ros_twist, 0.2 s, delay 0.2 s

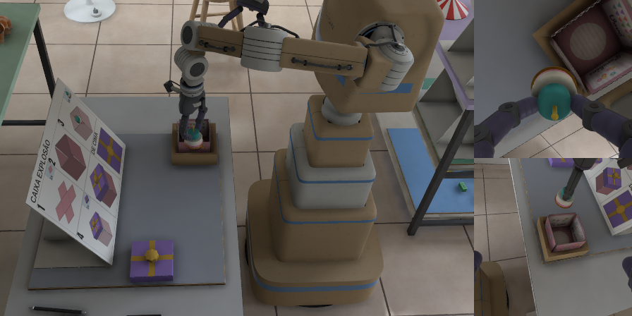R 335 -39 300, 33 65 -68, 94 -27 20, 126, tips 0 -74 146, 0 74 147. L 469 179 159, -1 0 -100, -55 -83 0, 26, tips 0 23 145, 0 -20 146. Base. Camera 457 1239 1203, -7 -67 -73, -100 6 5

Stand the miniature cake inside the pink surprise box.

right_twist: {linear: {x: -0.001, y: -0.004, z: 0.000}, angular: {x: 0.00, y: 0.00, z: 0.00}}
right_gripper: {position: 0.126}
right_thumb: {thumb_x: 0.000, thumb_y: 0.000, thumb_z: 0.000}
right_index: {index_x: 0.000, index_y: 0.000, index_z: 0.000}
left_twist: {linear: {x: 0.000, y: -0.111, z: -0.034}, angular: {x: 0.04, y: -0.03, z: -0.34}}
left_gripper: {position: 0.011}
left_thumb: {thumb_x: 0.000, thumb_y: 0.000, thumb_z: 0.000}
left_index: {index_x: 0.000, index_y: 0.000, index_z: 0.000}
cmd_vel: {linear: {x: 0.000, y: 0.000}, angular: {z: 0.00}}
